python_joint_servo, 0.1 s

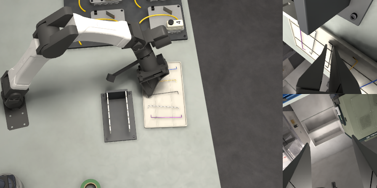R joints -9 -50 171 -23 77 10, 351 -297 120, 99 8 -15, -5 98 21, 75. L joints -1 35 89 38 56 -1, 497 216 20, 28 -56 -78, 17 83 -53, 11. Camera 277 -409 1437, 13 40 -91, 97 -25 2
right.servo_j([-0.153, -0.872, 2.990, -0.394, 1.335, 0.178])
right.gripper.move(0.075)
left.servo_j([-0.026, 0.604, 1.548, 0.666, 0.973, -0.013])
left.gripper.move(0.011)

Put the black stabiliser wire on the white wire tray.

left.servo_j([-0.026, 0.604, 1.548, 0.665, 0.972, -0.015])
